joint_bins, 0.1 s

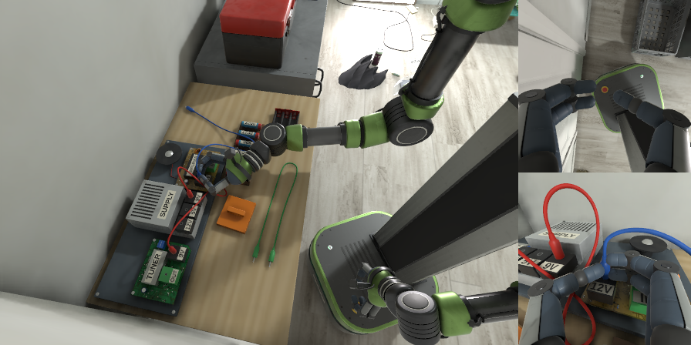R joints 18 -9 93 83 -46 3, 609 -299 911, 96 -22 -16, -21 -98 6, 2, tips 0 -9 126, 12 10 131, -12 11 131. L joints -11 -29 109 43 -81 63, 281 98 742, 23 -11 -97, -43 -90 0, 21, tips 0 19 130, 12 -19 130, -12 -19 130. Torso joints 660. Base. Camera 550 135 1585, -13 -50 -86, -95 30 -3

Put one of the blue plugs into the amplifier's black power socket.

128 128 128 128 128 128 0 128 119 134 128 136 132 128 136 132 128 128 128 128 128 128 44 128 128 128 128 128 128 128 128 128 128 128 128 128
